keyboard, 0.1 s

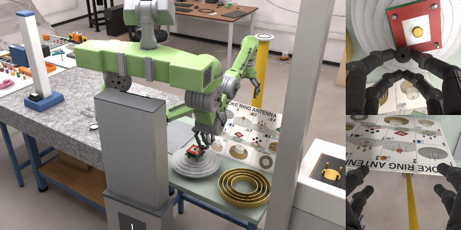R 353 795 1579, 0 100 0, -88 0 47, 100, tips 18 -58 146, 18 58 147, -18 58 147, -18 -58 147. L 141 1015 1433, 0 100 0, -65 0 76, 20, tips 18 17 147, 18 -19 147, -18 -6 147, -18 6 146. Base. Camera 1139, -1 50 86, 100 2 0

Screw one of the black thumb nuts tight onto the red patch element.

L> x18 thumb 0 -10 -9 index 0 11 -15 middle 0 10 -17 ring 0 -10 -16
